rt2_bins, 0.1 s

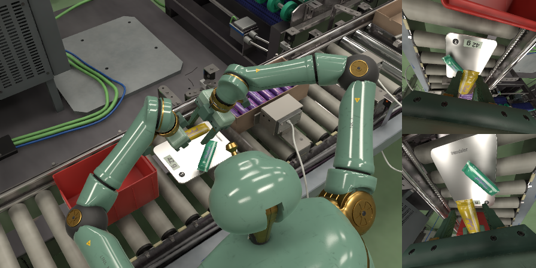R 586 -151 128, 27 38 -88, -96 2 -28, 60. L 585 -87 139, 21 -40 -89, 97 1 22, 33. Camera -85 308 1031, 54 -38 -75, -58 -82 -1

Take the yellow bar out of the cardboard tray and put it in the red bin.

0 128 128 128 128 128 128 115 127 137 132 127 128 128 201
